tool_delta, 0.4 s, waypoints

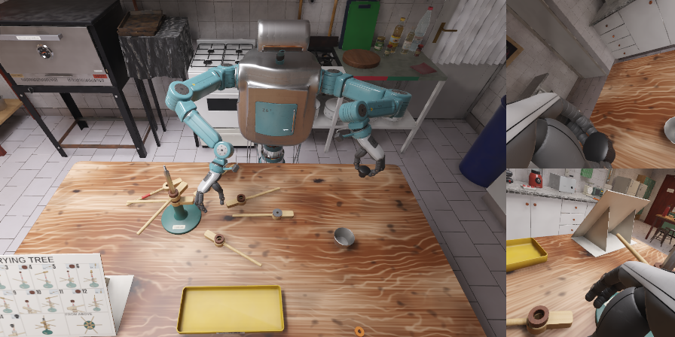R -152 850 604, 20 90 -38, -88 0 -47, 56, tips 15 11 124, 21 82 126, 4 82 125. L 403 687 647, 0 100 0, -81 0 59, 33, tips 16 -22 124, 21 -71 125, 4 -69 125. Base. Camera 979, 0 73 69, 100 0 0

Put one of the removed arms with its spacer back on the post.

R500536574513500474501t500499500i500500500m500500500 L500500500500500500485t501480495i499514497m500505499 B500500500
